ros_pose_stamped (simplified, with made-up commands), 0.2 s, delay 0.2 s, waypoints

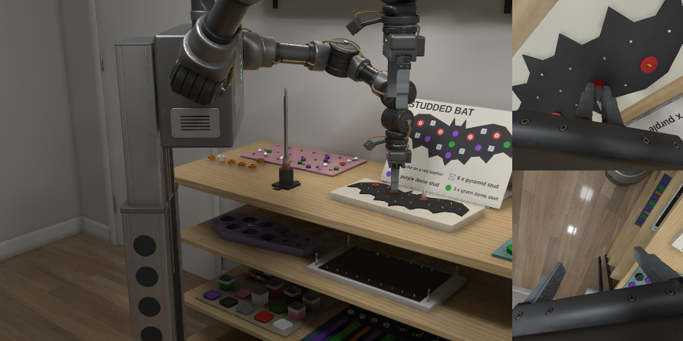R 477 -416 450, 0 0 -100, 0 100 0, 110. L 583 241 50, 0 0 -100, 7 100 0, 13. Base. Camera 286 -1647 679, -6 95 -29, 100 6 -2
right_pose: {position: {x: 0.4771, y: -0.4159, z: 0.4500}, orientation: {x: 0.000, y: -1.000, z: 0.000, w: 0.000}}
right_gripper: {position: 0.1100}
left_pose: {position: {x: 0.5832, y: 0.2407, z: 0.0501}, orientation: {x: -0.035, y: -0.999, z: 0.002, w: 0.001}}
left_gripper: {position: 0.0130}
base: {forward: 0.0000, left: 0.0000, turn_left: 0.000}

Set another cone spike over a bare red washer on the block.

right_pose: {position: {x: 0.4769, y: -0.4161, z: 0.4499}, orientation: {x: 0.000, y: -1.000, z: 0.000, w: 0.000}}
left_pose: {position: {x: 0.5827, y: 0.2413, z: 0.0460}, orientation: {x: -0.043, y: -0.999, z: 0.000, w: -0.001}}
left_gripper: {position: 0.0003}
base: {forward: 0.0004, left: 0.0000, turn_left: 0.000}
